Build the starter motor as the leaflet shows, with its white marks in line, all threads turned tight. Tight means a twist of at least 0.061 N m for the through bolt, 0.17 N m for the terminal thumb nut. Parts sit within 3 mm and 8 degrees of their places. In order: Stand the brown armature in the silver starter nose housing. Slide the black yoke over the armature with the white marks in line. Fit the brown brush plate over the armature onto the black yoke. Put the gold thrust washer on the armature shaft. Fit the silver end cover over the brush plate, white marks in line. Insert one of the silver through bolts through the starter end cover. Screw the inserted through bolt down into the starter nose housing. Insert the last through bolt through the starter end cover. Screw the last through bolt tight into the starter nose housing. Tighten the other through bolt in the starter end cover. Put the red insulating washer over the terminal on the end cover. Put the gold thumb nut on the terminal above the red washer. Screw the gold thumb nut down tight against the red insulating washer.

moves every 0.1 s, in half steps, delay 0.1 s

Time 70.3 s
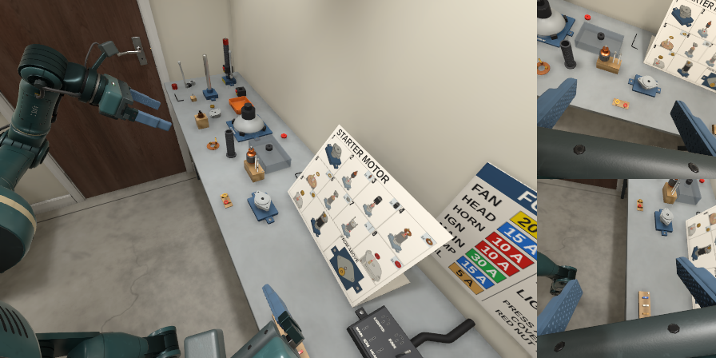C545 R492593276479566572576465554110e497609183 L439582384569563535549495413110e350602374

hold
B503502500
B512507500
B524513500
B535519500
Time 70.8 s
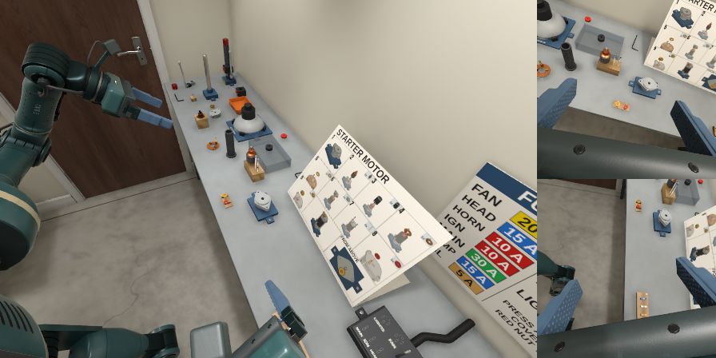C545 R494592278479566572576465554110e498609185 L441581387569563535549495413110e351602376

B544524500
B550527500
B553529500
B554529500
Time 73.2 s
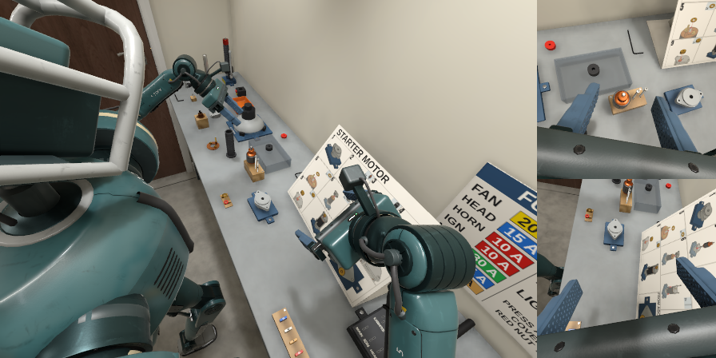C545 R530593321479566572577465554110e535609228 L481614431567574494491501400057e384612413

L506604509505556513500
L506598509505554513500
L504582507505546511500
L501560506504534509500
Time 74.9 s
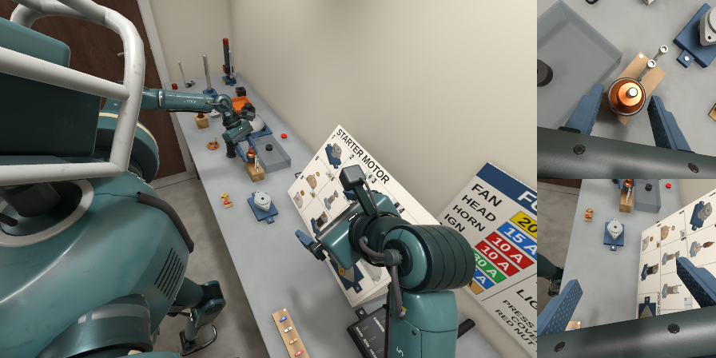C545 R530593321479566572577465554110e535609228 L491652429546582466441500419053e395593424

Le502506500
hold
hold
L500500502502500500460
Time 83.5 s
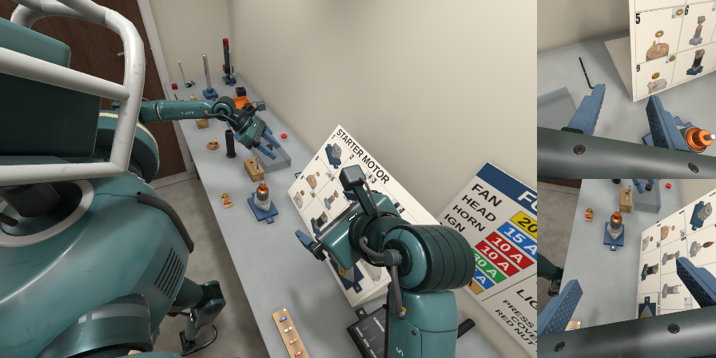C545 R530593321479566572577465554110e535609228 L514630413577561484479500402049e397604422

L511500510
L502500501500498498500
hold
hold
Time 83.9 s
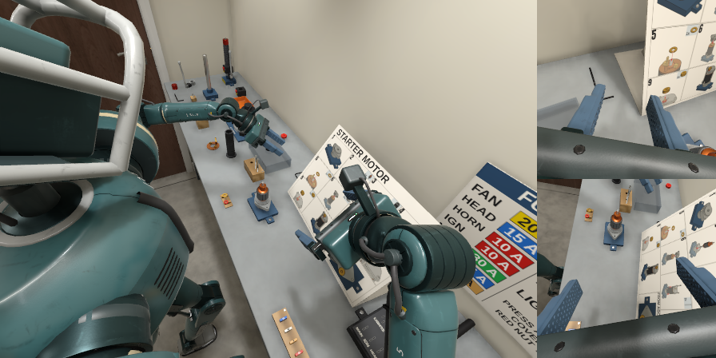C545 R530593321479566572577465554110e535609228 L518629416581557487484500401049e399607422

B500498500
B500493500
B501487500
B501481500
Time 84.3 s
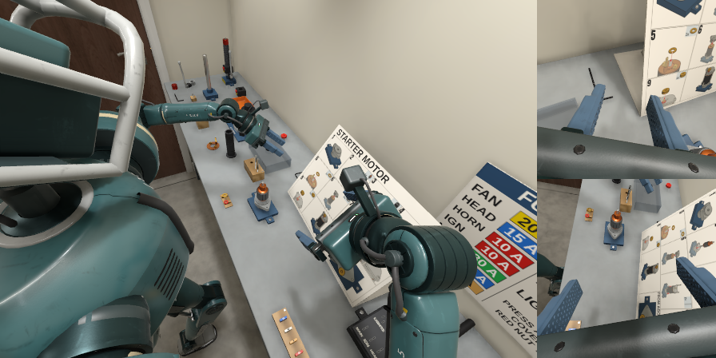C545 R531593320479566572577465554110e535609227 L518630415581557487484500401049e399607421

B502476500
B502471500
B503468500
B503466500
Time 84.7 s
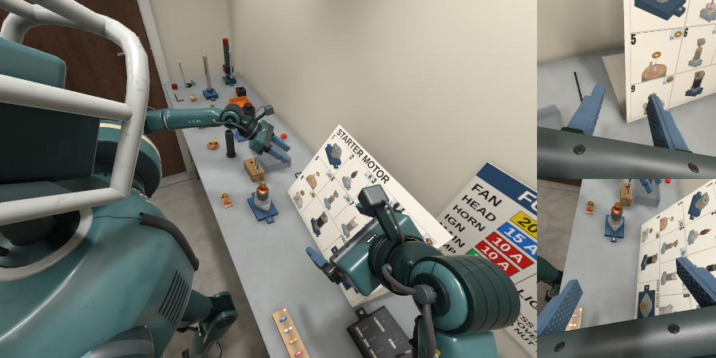C545 R535593311479566572577465554110e539609218 L523630406581557487484500401049e403607412

B503466500
B502466500
B502468500
B502471499
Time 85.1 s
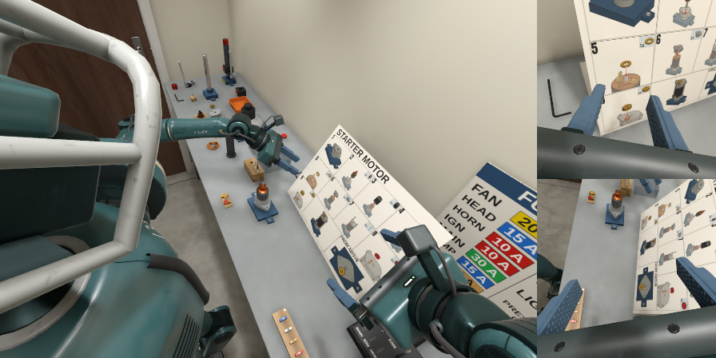C545 R542593297479566572577465554110e546609204 L529630392581557487484500401049e410607398

B502475499
B502480500
B501486500
B500493500
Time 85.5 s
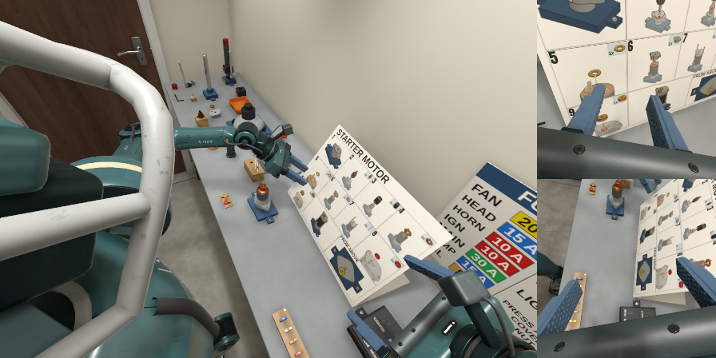C545 R547593286479566572577465554110e551609194 L535629382581557487484500401049e415607388

hold
hold
hold
hold
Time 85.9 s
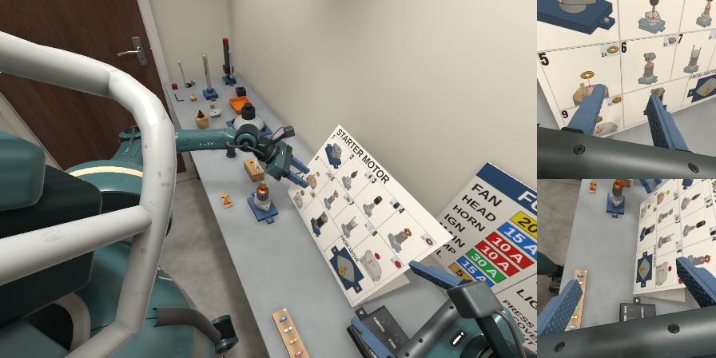C545 R547593285479566572577465554110e551609192 L535630380581557487484500401049e416607386

hold
hold
R522518490501504504464
R547538480500510508500
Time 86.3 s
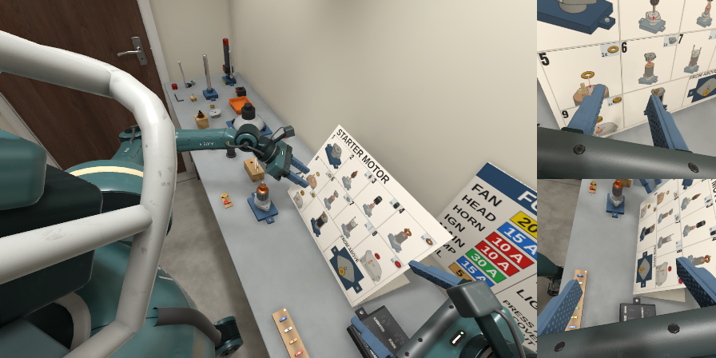C545 R548593285479566572577465554110e551609192 L535630380581557487484500401049e416607387

R565552471501514510500
R573560469501516510500
R577564468501518512500
R578564466501518512500
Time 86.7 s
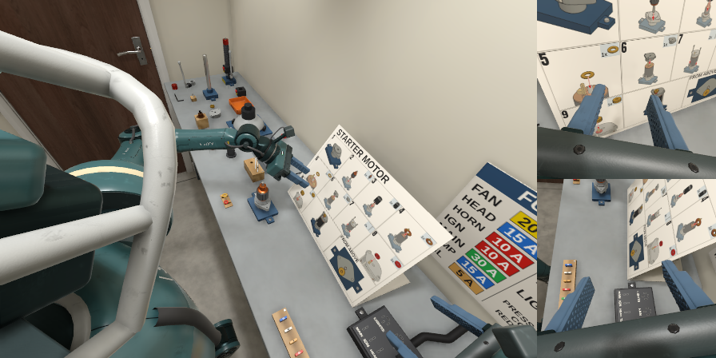C545 R562605279482564575585472545075e547615184 L535629380581557487484500401049e416607386

R580564465501518512500
R580564467501518512500
R578564466501518512500
R578564466501520510500
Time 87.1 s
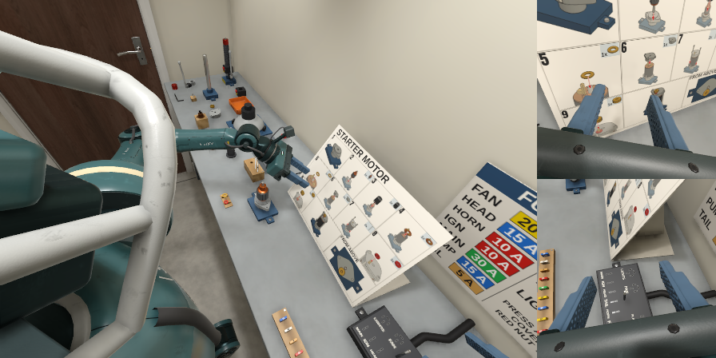C545 R580619271486561578592480533074e542619179 L535630380581557487484500401049e416607386

R580564465501520510500
R580566467501518512500
R579564468501518512500
R578564466499518513500
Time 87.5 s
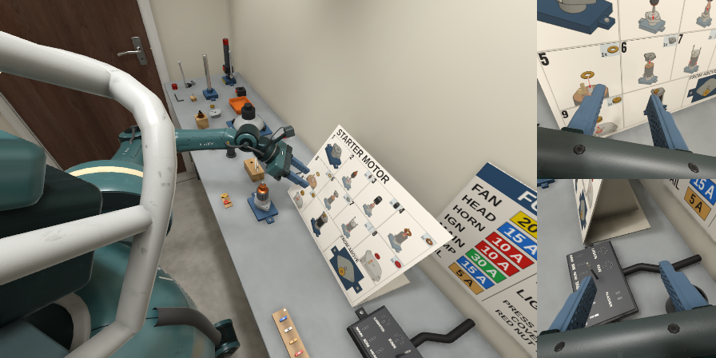C545 R597633263491559580597489519074e541621180 L535629380581557487484500401049e416607386

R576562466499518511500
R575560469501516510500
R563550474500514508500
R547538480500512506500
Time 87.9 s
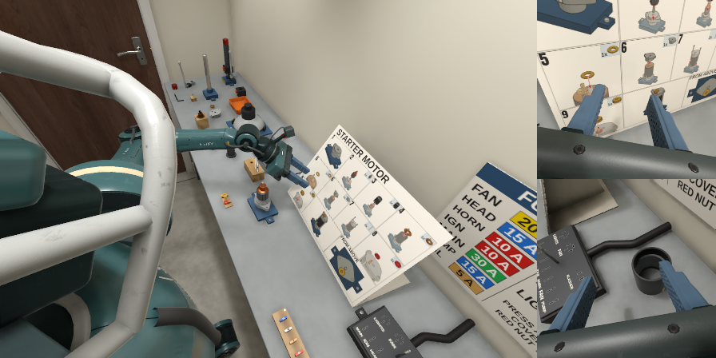C545 R614647256495558581600498507074e544621186 L535629380581557487484500401049e416607386

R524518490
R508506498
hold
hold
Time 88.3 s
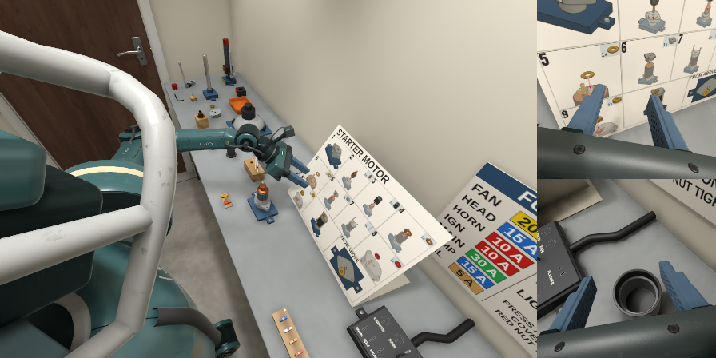C545 R618651254498558581600500503074e547619191 L535629380581557487484500401049e416607386

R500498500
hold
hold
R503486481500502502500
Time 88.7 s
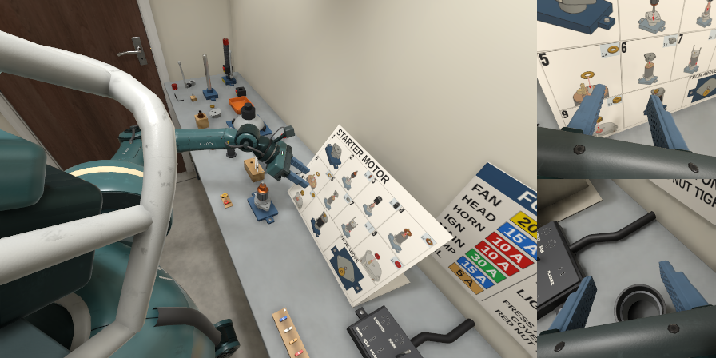C545 R618650254498559581600499503074e547619191 L535629380581557487484500401049e416607386

R506476457
R507486438500504500500
R508506432500504500500
R506522443500504500500
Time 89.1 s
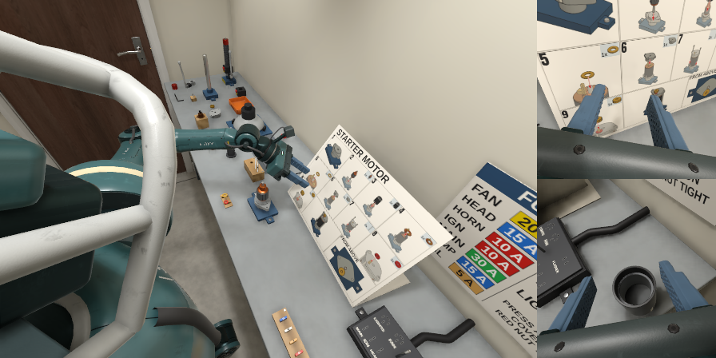C545 R620648244499559581600500501074e546617186 L535629380581557487484500401049e416607386

R505528462
R501520481
hold
hold
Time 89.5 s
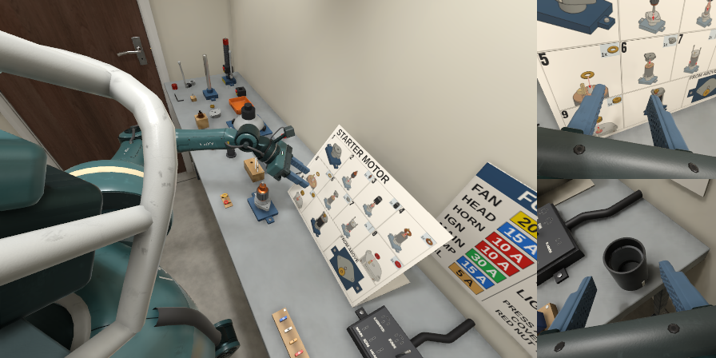C545 R620652237500558581600500500074e545617184 L535630380581557487484500401049e416607386

R500500500
R500502502
R500510516
R502520531498502500500
R500524533
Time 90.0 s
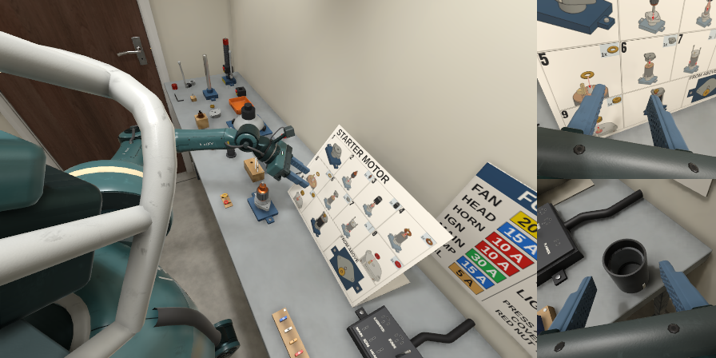C545 R620654240500559581600500500074e546618185 L535629380581557487484500401049e416607386

R499520529
R501518527
R502518524
R502516524
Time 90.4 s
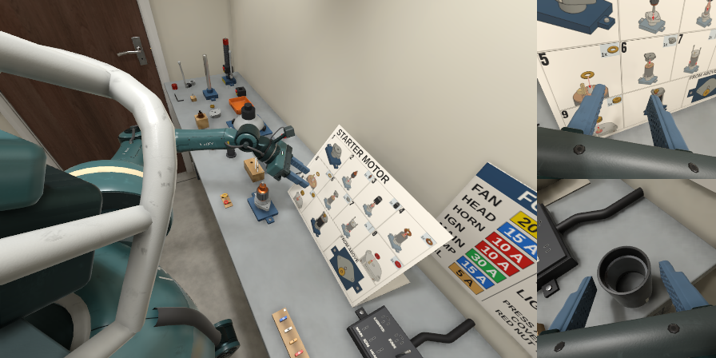C545 R621658246501559581600500499074e546619189 L535629380581557487484500401049e416607386

R501514518500500498500
R499508511
R499504504
hold
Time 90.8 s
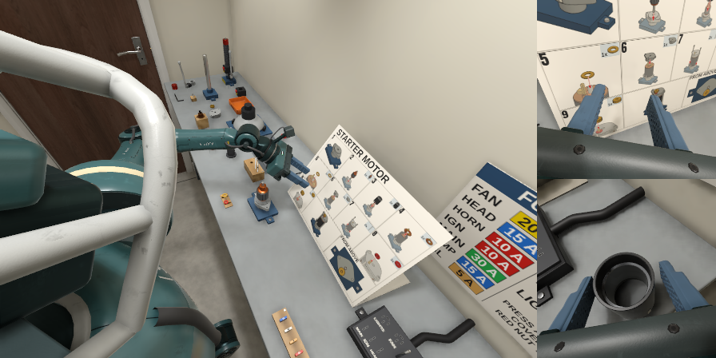C545 R621660249501559581600500499074e546620191 L535629380581557487484500401049e416607386

hold
R500500498500500500492
hold
R500500500500500500492
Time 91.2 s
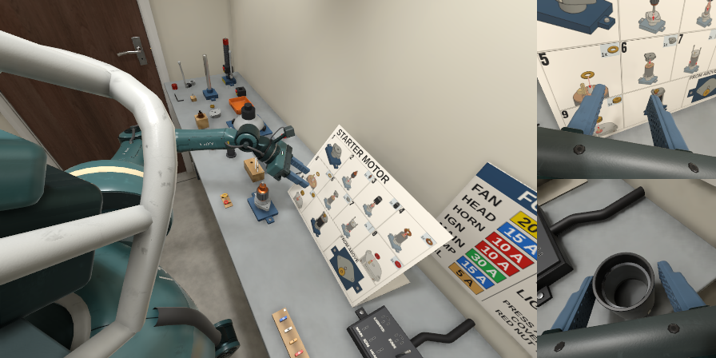C545 R621661249501559581600500499067e546620191 L535629380581557487484500401049e416607386

R500500500500500500492
R500500500500500500492
R500500500500500500492
hold
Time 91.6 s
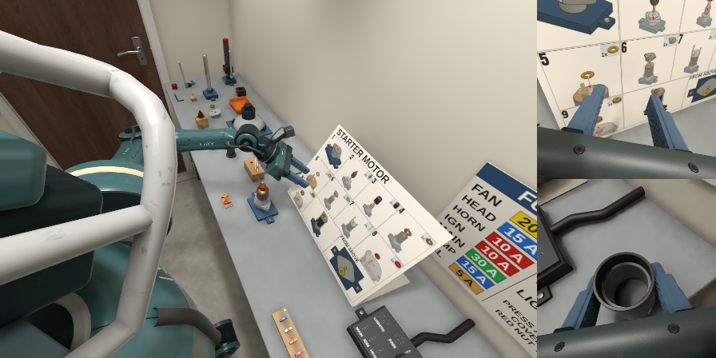C545 R621661249501559581600500499055e546620191 L535630380581557487484500401049e416607386

hold
R500500500500500500492 L498500499
L480500493
R500498500 L463500485
R500490500 L458500482
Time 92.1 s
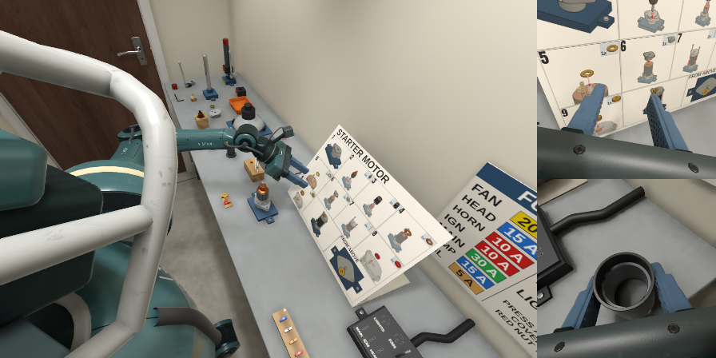C545 R621661249501559581600500499055e546620191 L533629380581557487484500401049e414606386

R500480498500502500500 L463500485
R500470484500520500500 L478500493
R500464467500540500500e451530422
R498456453502552500500 L500498498
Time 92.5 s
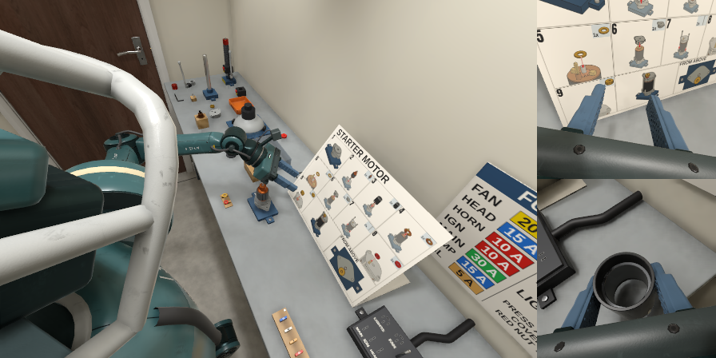C545 R621657248506560580600500493055e544621186 L526630377581557487484500401049e407609382

R497450447502560500500
R494450444500564500500
R494450444500564500500
R494450444502562500500e459470434
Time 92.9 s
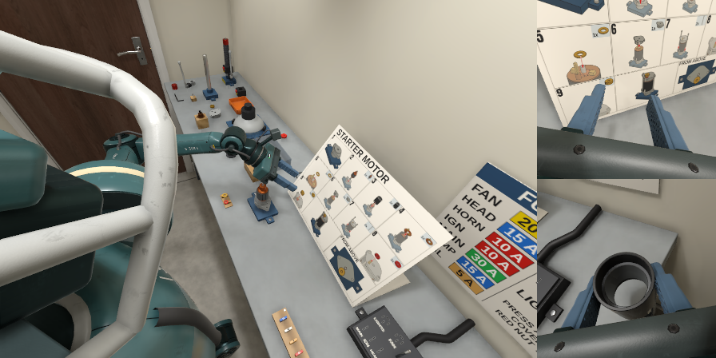C545 R620648236540560569587499450055e531623165 L526629376581557487484500401049e407609382

R492450442502562500500e464474449
R491450440502564500500
R491450438502564500500
R492450436500566500500
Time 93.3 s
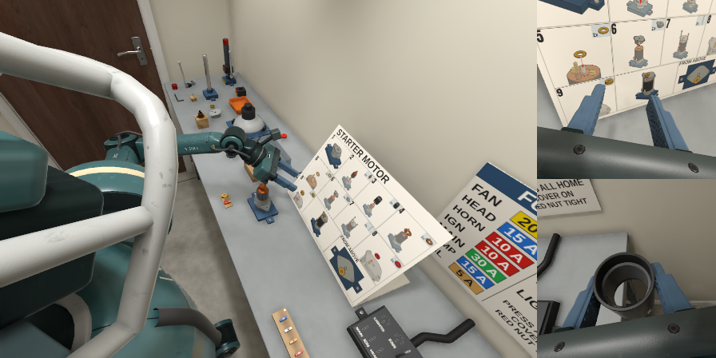C545 R618638223568559543555499416055e523617154 L526629376581557487484500401049e407609382

R492450434500566500500
R488452435502566500500
R486454436500564500500
R488460445500554500500
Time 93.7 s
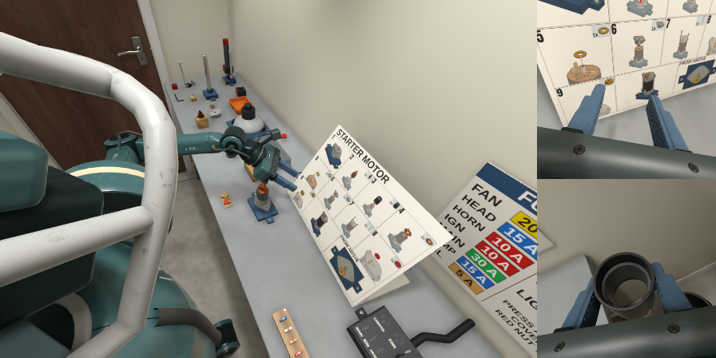C545 R616627209580559507509500400055e522617153 L526629376581557487484500401049e407609382

R490470459500542500500
R494484477500524502500
hold
hold
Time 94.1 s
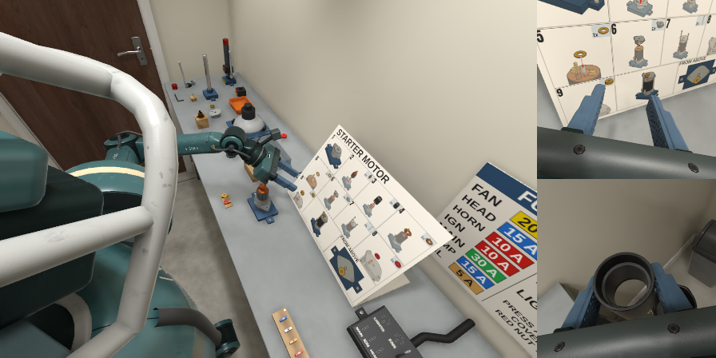C545 R614621200579559482478500402055e526618157 L526629376581557487484500401049e407609382

hold
hold
B500501500
B500503500
B499504500
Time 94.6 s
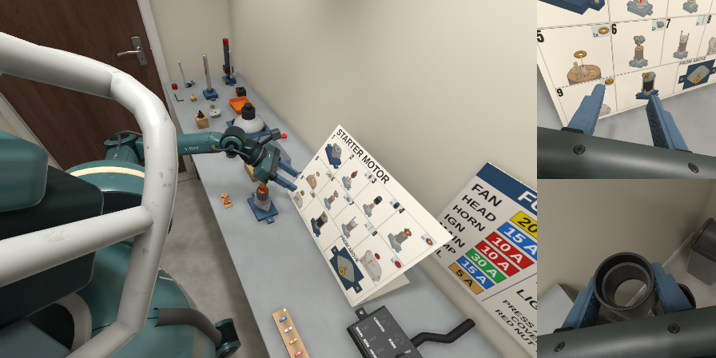C545 R614621200578559482478500402055e526618157 L526629377581557487484500401049e407609382

B499506500
B499508500
B498510500
B498511500
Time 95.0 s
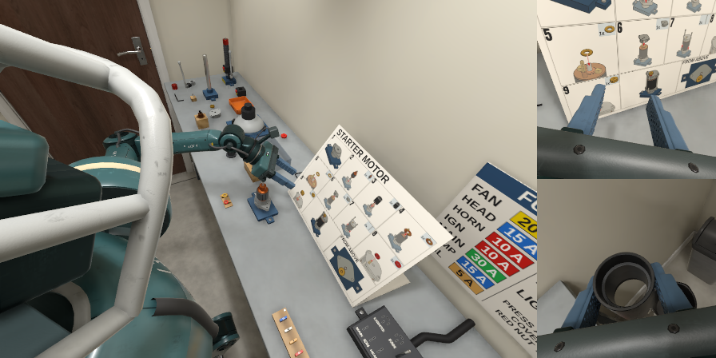C545 R612621203578560482478500402055e525618160 L524629379581557487484500401049e406609384

B498512500
B498514500
B497516500
B497518500
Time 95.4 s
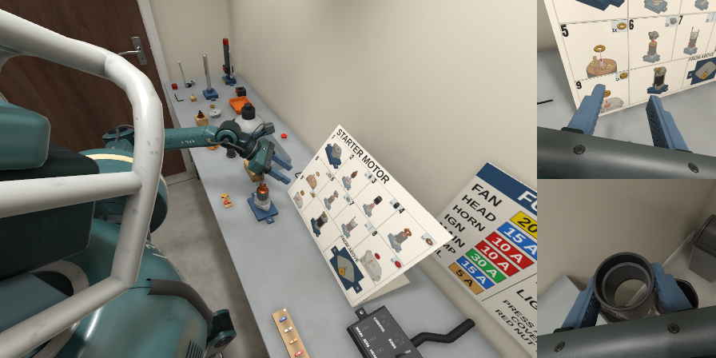C545 R609621208578560482478500402055e522618164 L521629384581557487484500401049e403609389

B497519500
B497521500
B496522500
B496524500
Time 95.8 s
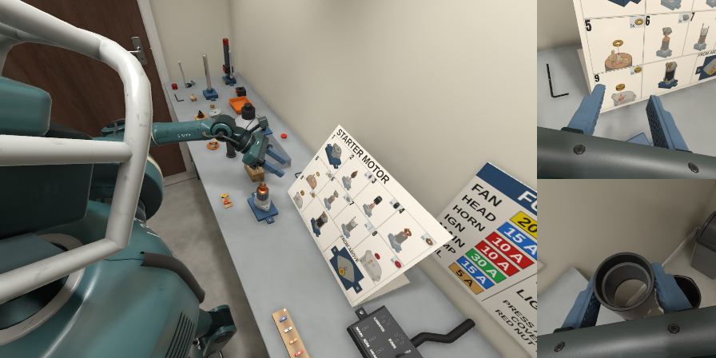C545 R605621215578560482478500402055e518618172 L517629392581557487484500401049e399609396

B496525500
B496526500
B495527500
R498498500 B495529500
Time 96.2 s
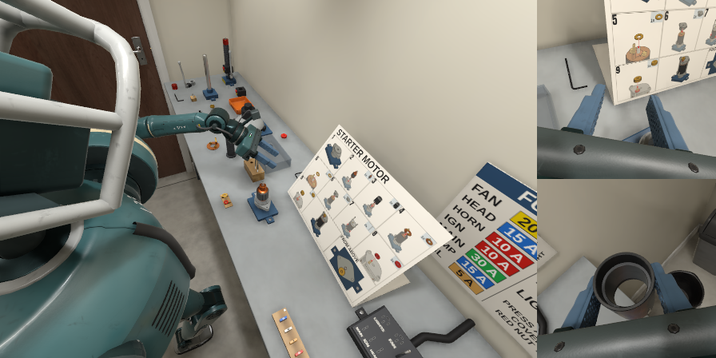C545 R599621225578560482478500402055e512618181 L511629402581557487484500401049e393609406

B495530500
B495531500
B495532500
B494534500
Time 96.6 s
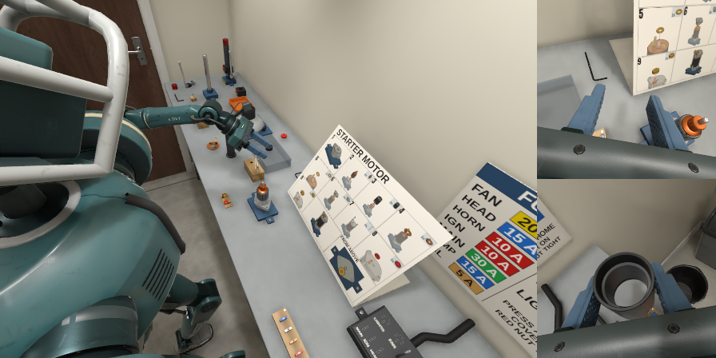C545 R592621237578559482478500402055e505618192 L504629413581557487484500401049e386609417

B494535500
B494535500
B494535500
B494537500
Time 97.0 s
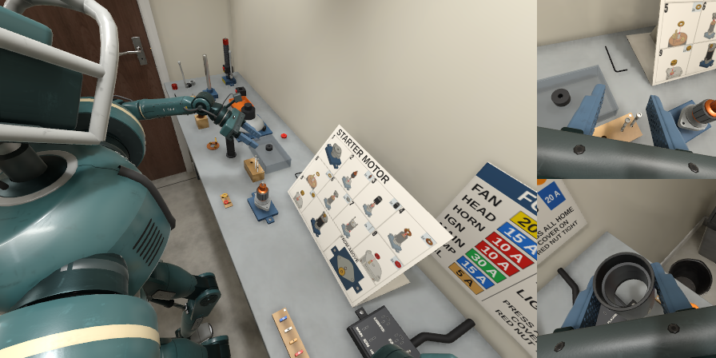C545 R584621250578559482478500402055e497618206 L496629427581557487484500401049e378609430

B494538500
B494538500
B494538500
B493539500
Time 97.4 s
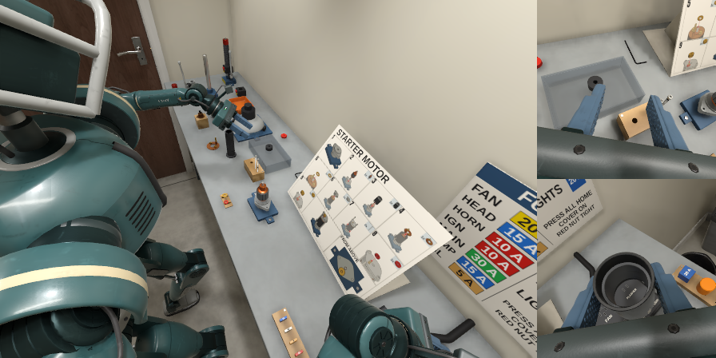C545 R575621265578559482478500402055e489618220 L488629441581557487484500401049e370609445

B493540500
B493540500
B494540500
B494541500
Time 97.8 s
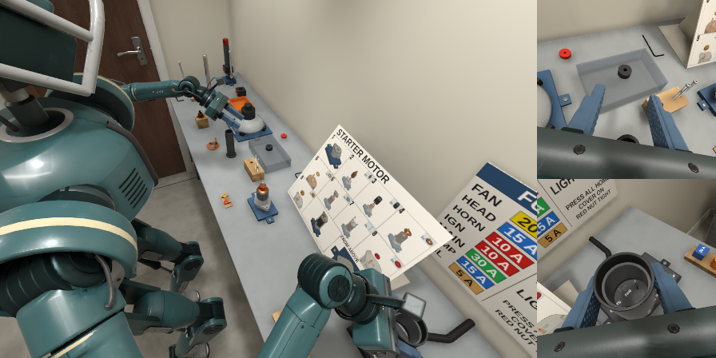C545 R566621280578559482478500402055e480618235 L478629456581557487484500401049e361609460

B493541500
B493541500
B493540500
B493540500
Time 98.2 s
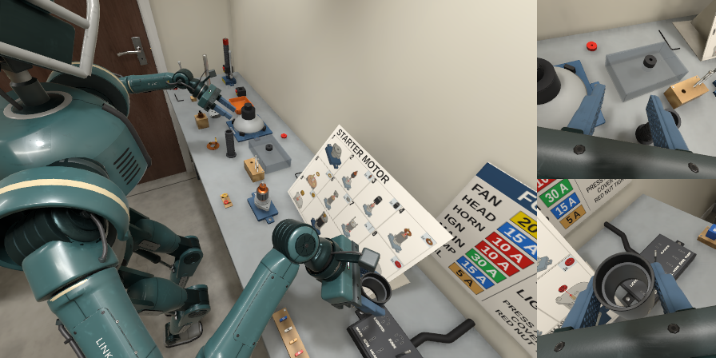C545 R557621296578559482478500402055e470618251 L469629472581557487484500401049e351609476

B493540500
B494540499
B494540499
B493540500
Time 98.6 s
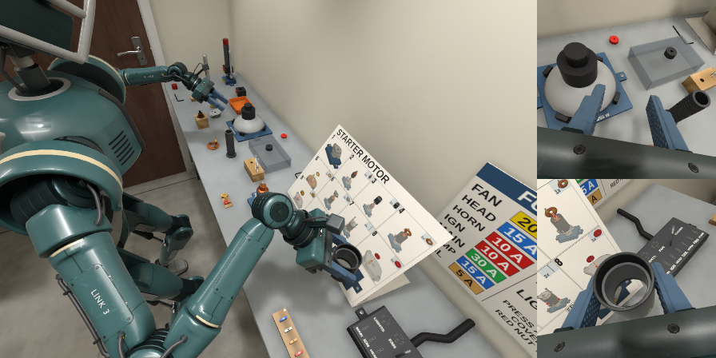C545 R548621311578559482478500402055e461618266 L460629487581557487484500401049e342609491

B493539501
L498500500 B494538500
B494538500
B494537500
